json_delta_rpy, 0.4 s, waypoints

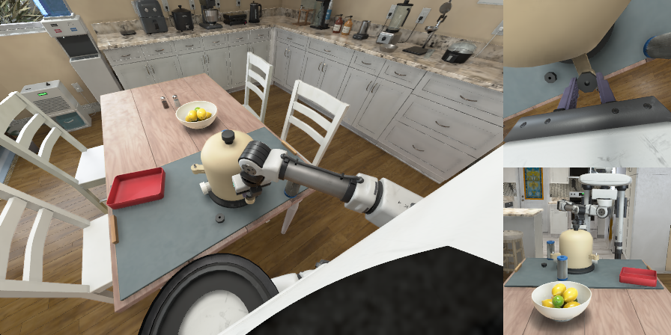R 529 -176 153, 21 -4 -98, -12 -99 1, 34. Base. Head -27 49. Camera 239 -35 655, 58 -30 -75, -45 -89 0

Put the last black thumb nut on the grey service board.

{"arm": {"position": {"x": 0.0, "y": 0.0, "z": 4.9}, "rotation": {"roll": -0.1, "pitch": 0.0, "yaw": 0.0}, "grip": 0.25}, "head": {"pan": 0.1, "tilt": 0.0}}
